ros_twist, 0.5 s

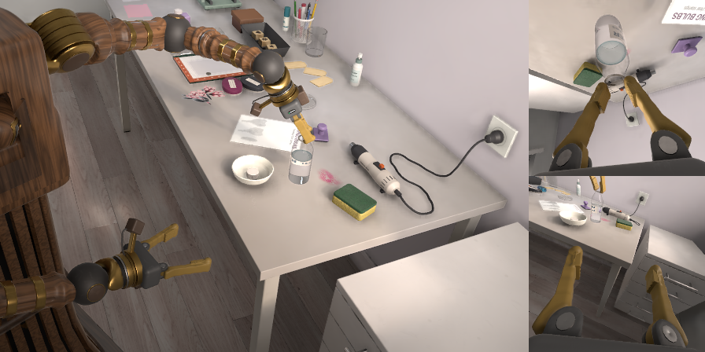R 440 219 99, 14 97 -18, 99 -14 0, 100. L 385 657 151, 34 40 -85, -76 64 0, 24. Camera 989 -260 865, -49 62 -62, 74 67 8

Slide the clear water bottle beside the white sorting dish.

right_twist: {linear: {x: 0.000, y: 0.000, z: 0.000}, angular: {x: 0.00, y: 0.00, z: 0.00}}
right_gripper: {position: 0.100}
left_twist: {linear: {x: 0.000, y: 0.000, z: 0.001}, angular: {x: 0.00, y: 0.00, z: 0.00}}
left_gripper: {position: 0.021}
